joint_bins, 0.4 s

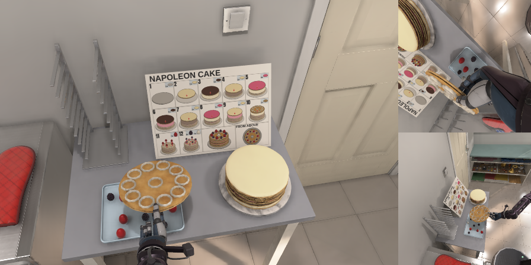R joints 102 73 -120 137 16 -51 -96, 500 -214 996, 97 20 11, 11 2 -99, 6, tips 13 29 105, 19 47 105, 5 47 105, -9 35 47, -18 35 43. Torso joints 630. Base. Camera 140 -344 1721, 65 4 -76, 5 -100 -1

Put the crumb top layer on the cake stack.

124 158 123 116 126 162 108 0 128 128 128 128 128 128 128 128 128 128 128 128 128 129 127 128 128 128 128
